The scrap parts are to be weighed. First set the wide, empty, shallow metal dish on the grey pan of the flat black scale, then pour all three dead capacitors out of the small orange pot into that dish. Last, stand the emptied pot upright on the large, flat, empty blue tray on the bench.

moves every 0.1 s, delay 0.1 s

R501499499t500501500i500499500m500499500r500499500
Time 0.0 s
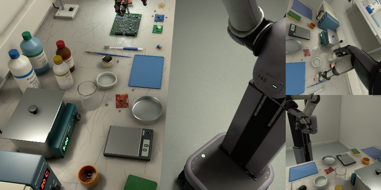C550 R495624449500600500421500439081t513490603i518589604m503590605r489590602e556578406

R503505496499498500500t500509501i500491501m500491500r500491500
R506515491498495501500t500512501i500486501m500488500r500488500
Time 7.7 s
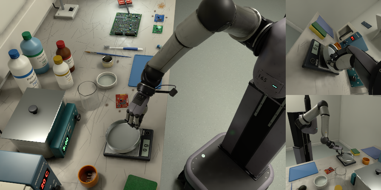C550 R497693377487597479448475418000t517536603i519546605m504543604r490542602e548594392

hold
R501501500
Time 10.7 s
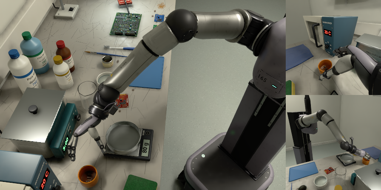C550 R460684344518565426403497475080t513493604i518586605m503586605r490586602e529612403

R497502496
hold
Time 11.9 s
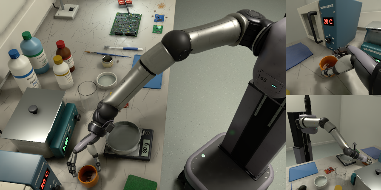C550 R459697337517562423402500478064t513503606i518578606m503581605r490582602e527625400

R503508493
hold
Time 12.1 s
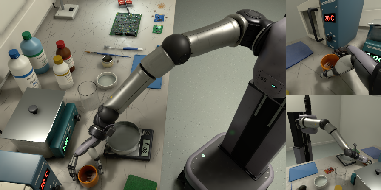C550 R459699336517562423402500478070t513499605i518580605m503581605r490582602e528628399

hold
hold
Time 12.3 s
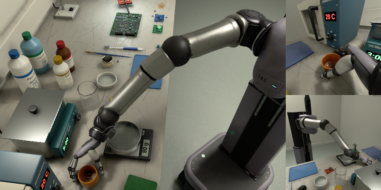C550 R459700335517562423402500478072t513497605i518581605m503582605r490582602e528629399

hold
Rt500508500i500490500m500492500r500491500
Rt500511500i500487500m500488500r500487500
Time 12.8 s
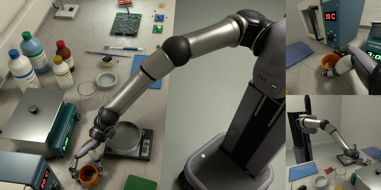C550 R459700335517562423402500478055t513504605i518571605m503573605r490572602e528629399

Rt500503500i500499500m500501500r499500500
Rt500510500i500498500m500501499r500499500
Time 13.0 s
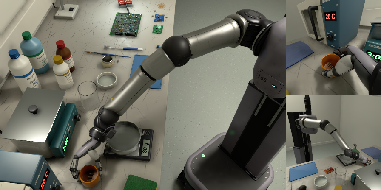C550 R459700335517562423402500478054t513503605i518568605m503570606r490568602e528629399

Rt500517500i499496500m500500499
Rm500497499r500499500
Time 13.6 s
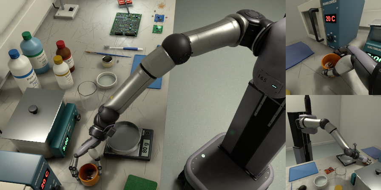C550 R460697335517562424403499478052t513506605i518569605m503572605r489570602e528627399

R511461517505494516500
R513468522507493519500
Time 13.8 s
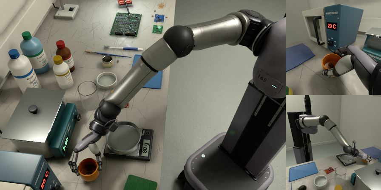C550 R461691337515565425403493476052t513506605i518569605m503572605r490571602e529621400

R514476524507492521500
R514481525508492522500e513472497
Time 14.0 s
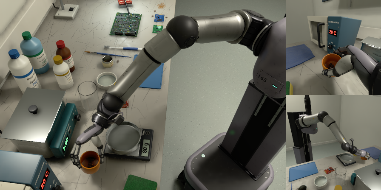C550 R462687340511568427405487472052t513506605i518569605m503572605r490571602e530613400

R515485524508492523500
R515487524508492523500
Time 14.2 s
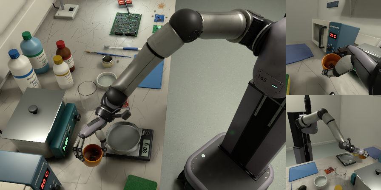C550 R465684345505573432410474466052t513506605i518569605m503572605r490571602e532608400

R515489524508492523500
R515490525508492522500
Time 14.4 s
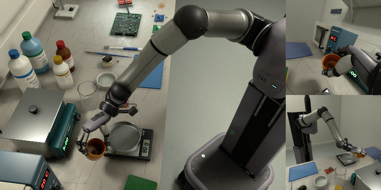C550 R466682348500576434414467462052t513506605i518569605m503572605r490571602e534605399

R515491525508492522500
R515492525508492522500
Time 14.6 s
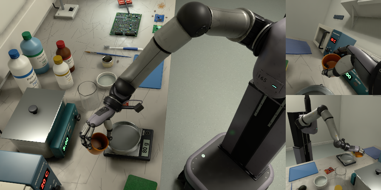C550 R468681352493578438420458457052t513506605i518569605m503572605r490571602e536602399

R515494524508491522500
R515496524508491523500
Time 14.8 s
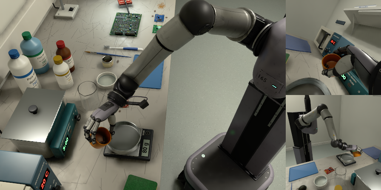C550 R471679357484580442430449450052t513506605i518569605m503572605r490571602e538600398

R515498524507492522500
R514499523507493520500
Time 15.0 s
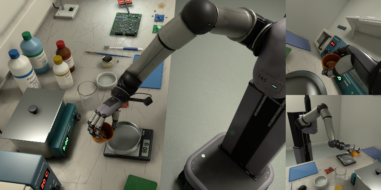C550 R472679360479580444437445445052t513506605i518569605m503572605r490571602e539599397

R512499519506494517500
R510499515505495514500
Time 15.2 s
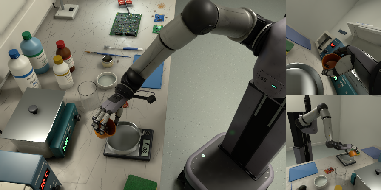C550 R474679364472579446446440441052t513506605i518569605m503572605r490571602e540599397

R507500509503496509500
R504500505502498505500
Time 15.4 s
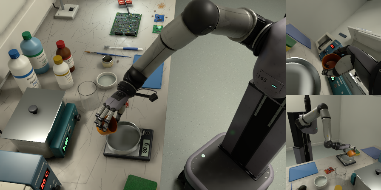C550 R476679367465578448455438437052t513506605i518569605m503572605r490571602e540599396

hold
hold
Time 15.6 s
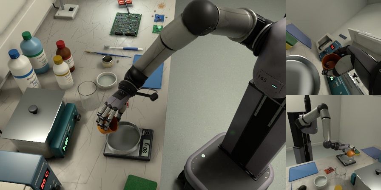C550 R476679368464578448457437436052t513506605i518569605m503572605r490571602e540599396

hold
R503500500501499503500
R504501500502497507500
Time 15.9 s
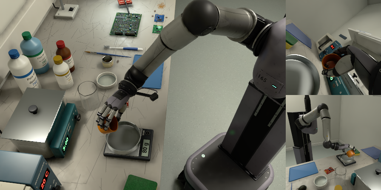C550 R476679368464578448457437435052t513506605i518569605m503572605r490571602e540599396

R506502500504495513500
R508503500506494517500
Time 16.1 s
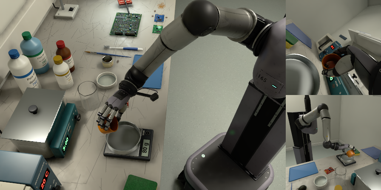C550 R477679368463577449458437435052t513506605i518569605m503572605r490571602e540599396

R509504500507493520500
R510505500507493521500
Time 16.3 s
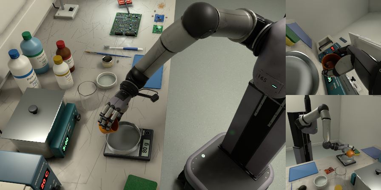C550 R477680368459576449465435432052t513506605i518569605m503572605r490571602e540601395

R510505499507492521500
R510505499507492522500
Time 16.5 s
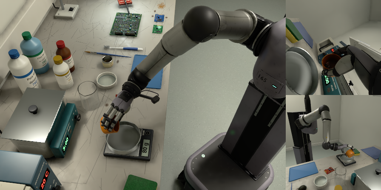C550 R478680369453573451475435428052t513506605i518569605m503572605r490571602e540602393

R510505499508492522500t501515499i499493499m501496500
R510505499508492521500e505515485
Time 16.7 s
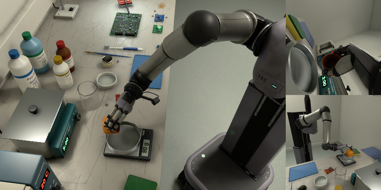C550 R480681368445568451489436424052t513506605i518569605m503572605r490571602e541604391

R510505499507493520500
R509505499507493519500
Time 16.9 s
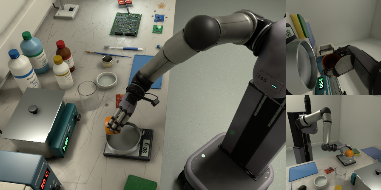C550 R481682368439563452500439421052t513506605i518569605m504572605r490571602e541607389

R507505499506493519500e499510496
R507505499506493518500e496507501
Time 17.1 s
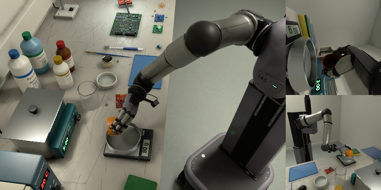C550 R482683368434558452509443418052t513506605i518570605m504572605r490571602e542609387

R506504499506493518500e495505503
R506504500506494517500e495505503
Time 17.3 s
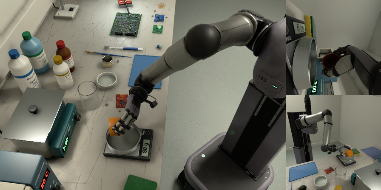C550 R483684368431553451518447417052t514506605i518570605m504572605r490571602e541610386

R506504500506494518500e495504503
R506503501506494518500e496506501
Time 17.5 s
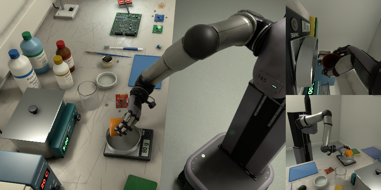C550 R484684368427548450526452416052t514506605i518570605m504572605r490571602e541611387

R505502501506493518500e498507499
R505502501506493517500e498507499
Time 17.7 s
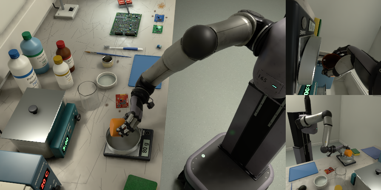C550 R485685368425542450533458415052t514506605i518570605m504572605r490571602e540612387

R505502501506494517500e496504503
R505502501506494516500t499514499i499492500e496504503
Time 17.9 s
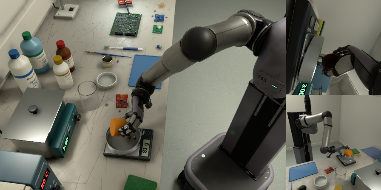C550 R485685368423538448539463415052t514506605i518570605m504572605r490571602e540613387

R504501501504495513500e497503502
R503501501503496510500e497502502
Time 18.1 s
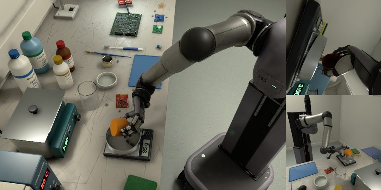C550 R485685368422532447545470416052t514506605i518570605m504572605r490571602e539614388

R502500500502498506500
hold
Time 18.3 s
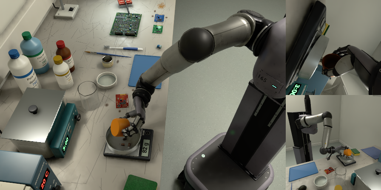C550 R486686369421527445550477417052t513506605i518570605m504572605r490571602e538614388

hold
hold
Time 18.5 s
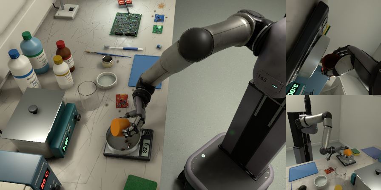C550 R486686369421526445551479417052t513506605i518570605m504572605r490571602e538614388

hold
hold
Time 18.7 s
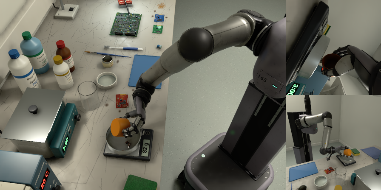C550 R486686369421526445551479417052t513506605i518570605m504572605r490571602e538614388

hold
R502496504499501497500
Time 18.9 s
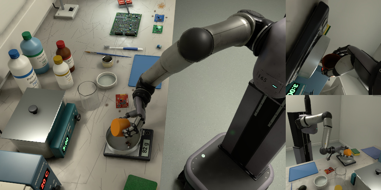C550 R486686369421526445551479417052t513506605i518570605m504572605r490571602e538614388

R504493510497503493500
R505489517495505487500
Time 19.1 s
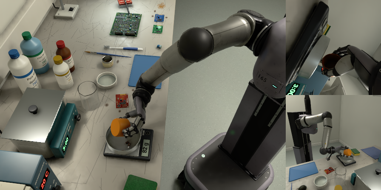C550 R486686369421526445551478417052t513506605i518570605m504572605r490571602e538614388

R507486522493507483500
R507484526492508480500
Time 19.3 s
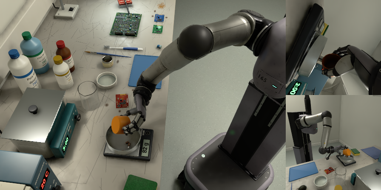C550 R487684371421529446547474416052t513506605i518570605m504572605r490571602e538612390

R508483527491508479500
R508485528491508478500
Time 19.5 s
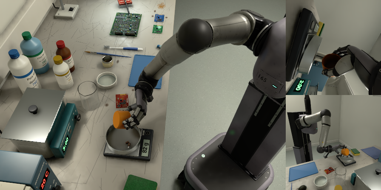C550 R487683374422534448542467416052t513506605i518570605m504572605r490571602e537609392

R508488528491508478500
R507492528491509478500e493482526
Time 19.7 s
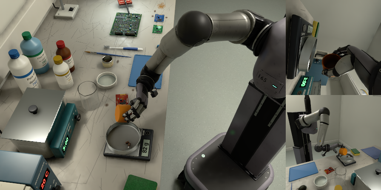C550 R489680379424540449534458416052t513506605i518570605m504572605r490571602e537605395

R507494528492509478500e492480534
R507496528492509478500e492482536
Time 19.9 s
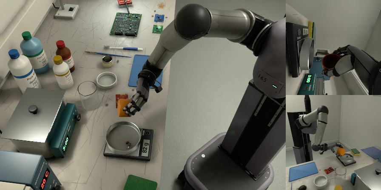C550 R490679385428549451522449417052t513506605i518570605m504572605r490571602e536603399

R507496528491508479500
R507497528491508479500
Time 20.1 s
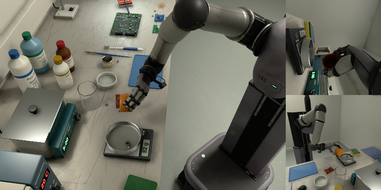C550 R491678388431554452513444418052t513506605i518570605m504572605r490571602e534599405

R507497527491508478500
R507497528492508478500
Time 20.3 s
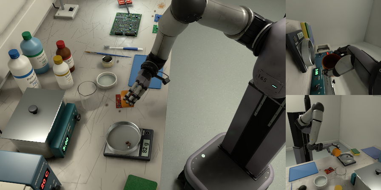C550 R493678394436560452500438422052t513506605i518570605m504572605r490571602e533597410

R507497528492508478500
R506498528492509478500
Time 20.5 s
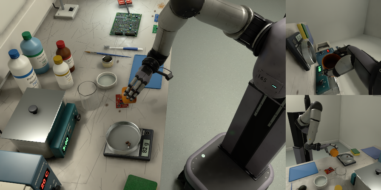C550 R493678397441564452492435424052t513506605i518570605m504572605r490571602e533596413

R506500528491509478500
R506502527491509478500
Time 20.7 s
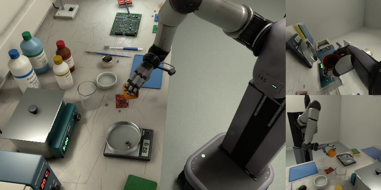C550 R495678403448570451477433429052t513506605i518570605m504572605r490571602e533595417

R506504527491509479500
R506505527492508479500
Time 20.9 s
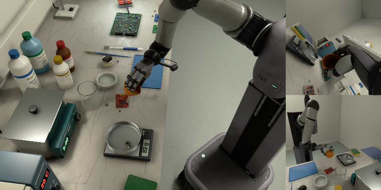C550 R496678408455573449465433434052t513506605i518570605m504572605r490571602e532594420

R506506527492508478500
R506506527492508478500
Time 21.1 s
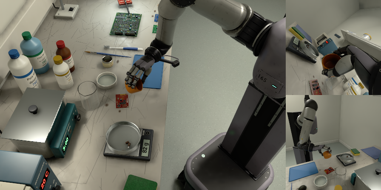C550 R497679412461576448454435439052t513506605i518570605m504572605r490571602e532594423

R506507527491509478500
R506507527491509478500
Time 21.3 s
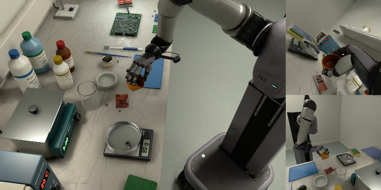C550 R498680416468578446444438445052t513506605i518570605m504572605r490571602e531594426

R506507527491509478500
R506506527492508479500
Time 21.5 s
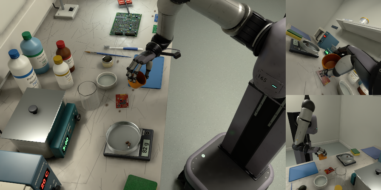C550 R499681420473578444436442449052t513506605i518570605m504572605r490571602e531595429

R506507527492508479500
R506507527492508478500
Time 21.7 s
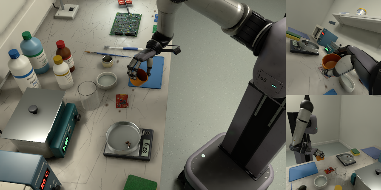C550 R501683425482578440425449457052t513506605i518570605m504572605r490571602e530596431

R506507527492509478500
R505507527492509478500
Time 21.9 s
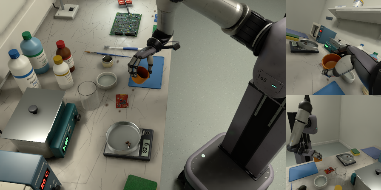C550 R502684429488577437418457463052t513506605i517570605m504572605r490571602e529597434

R506507527492509478500
R506509528492509478500
